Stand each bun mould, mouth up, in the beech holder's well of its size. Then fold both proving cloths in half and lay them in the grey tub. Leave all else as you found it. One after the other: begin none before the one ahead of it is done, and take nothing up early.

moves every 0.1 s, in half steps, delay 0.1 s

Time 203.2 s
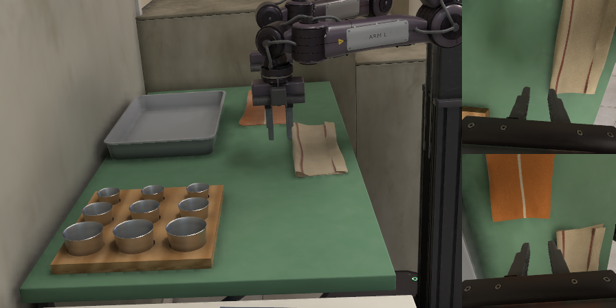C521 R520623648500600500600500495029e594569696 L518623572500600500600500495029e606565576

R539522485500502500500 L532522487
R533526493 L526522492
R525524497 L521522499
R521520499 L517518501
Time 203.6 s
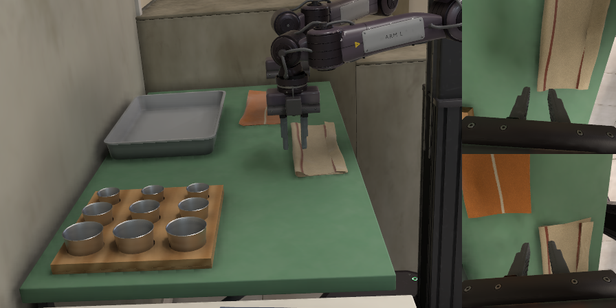C521 R528628645500600500600500494029e598568696 L525628569500600500600500494029e611563572

R516514499 L513512500
R510510500 L508508499
R504504501
hold
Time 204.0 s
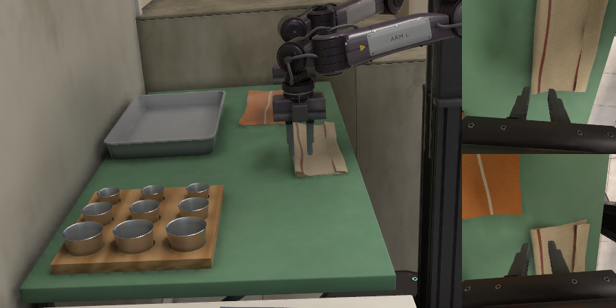C521 R531631644500600500600500494029e600568696 L527631569500600500600500494029e613562569

hold
R503506500 L502506501
R502514501 L502514501
R502522501 L502522501
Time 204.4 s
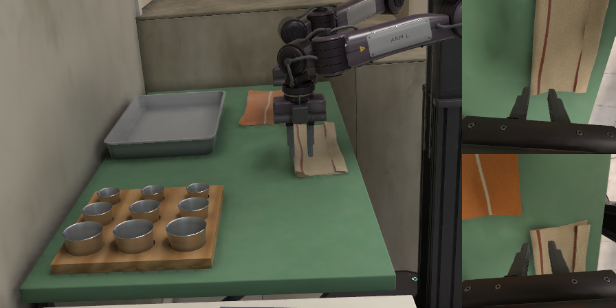C521 R531633644500600500600500494029e601568694 L527633569500600500600500494029e613562568

R502528501 L500528500
R502528501 L500528500
R502524501 L502522501
R502518501 L502516501499500502500
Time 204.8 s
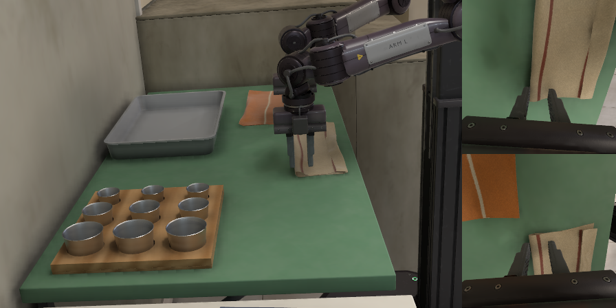C521 R531639645500600500600500494029e604568690 L527639569500600500600500494029e611562562

R502512501 L502510501
L502504501
L502502501
hold
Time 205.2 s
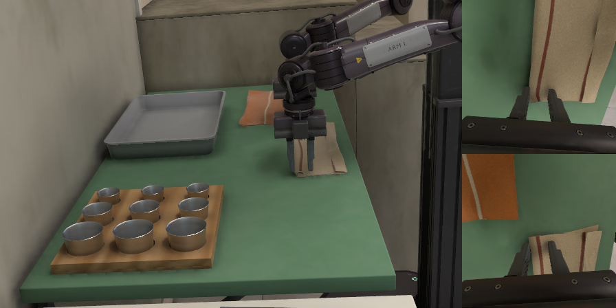C521 R531641645500600500600500494029e604568689 L526641569500600500600500495029e611562560

hold
R502500501
R502502501 L502502501
R502504501 L502504501
R502506501 L503504500
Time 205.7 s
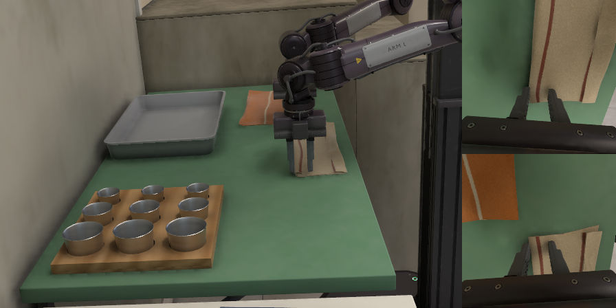C521 R531641645500600500600500494029e604568688 L526641569500600500600500494029e611562559

R503506500 L503504500
R503506500 L502504501
R502506501 L502504501
R502506501 L502506501
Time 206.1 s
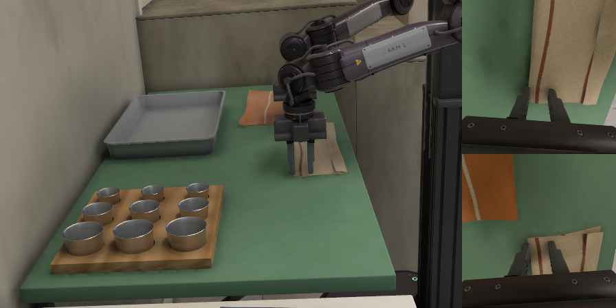C521 R531642645500600500600500494029e604568687 L526642569500600500600500494029e610562558

hold
L502506501
R502504501500500500496 L502506501500500500497
L500504500
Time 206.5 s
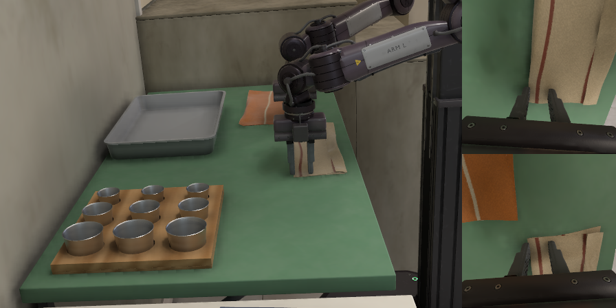C521 R531642645500600500600500494029e604568687 L526642569500600499600500494029e610563558

R499504502499500502491 L497504500502500501492
R496504502 L496504502
R493504502500500500492 L496504502500500500494
R493504502 L494504501
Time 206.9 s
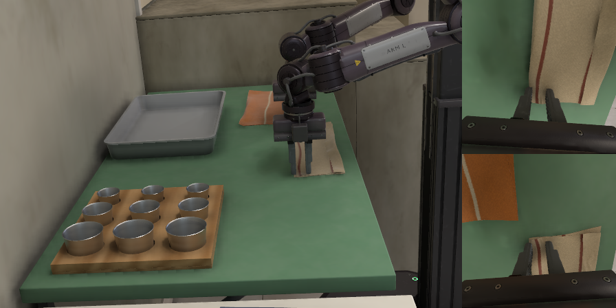C521 R530642645500600500600500495016e604568687 L526642569500600500600500494016e609563559

R493504502499500502495 L493504500502500501495
R492504501 L493504500
R494504501502500501496 L494504501499500502496
R493504502 L494504501
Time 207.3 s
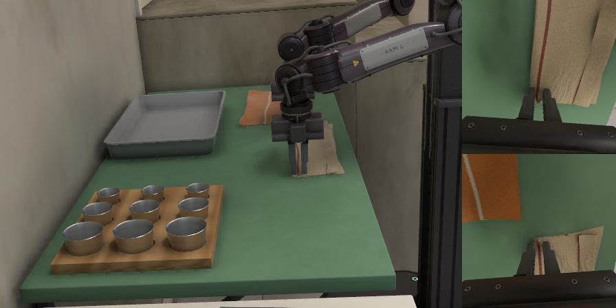C521 R529642645500600499600500495008e604568686 L525642569500600500600500494007e609563560

R493504502 L494504501500500500495
R493506502 L493504500
R492506504 L493504500
L494504501
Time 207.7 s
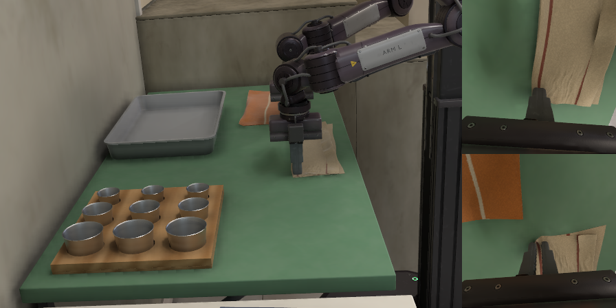C521 R529642645500600500600500495008e603568686 L524642569500600499600500494000e608564559

R493504502
R495504504499500502495
hold
R496506502
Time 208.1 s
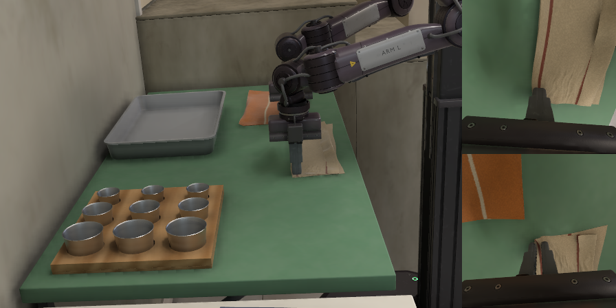C521 R528642645500600499600500495007e603568685 L524642569500600499600500494000e607564559

R496506502502500501500
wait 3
R499506504
hold
hold
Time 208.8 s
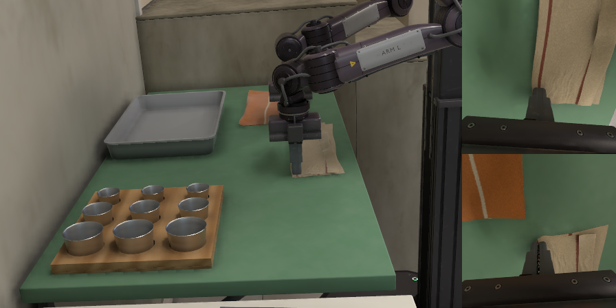C521 R528642644500600500600500495001e603568686 L524642569500600499600500494000e607564559

L497498500502500501500
L497492500
L500488500
L503488500500500500515
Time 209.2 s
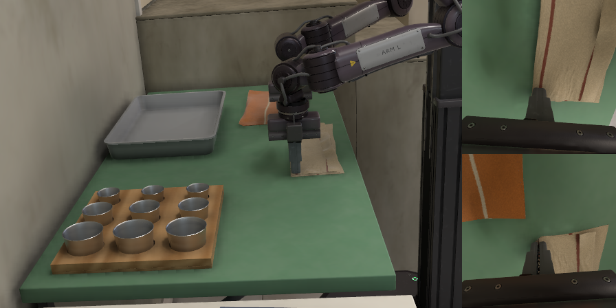C521 R528642644500600500600500495001e603569686 L523641569500600500600500494000e608564561

L504492501
L504494501499500502530
L504498501
L504500501500500500540
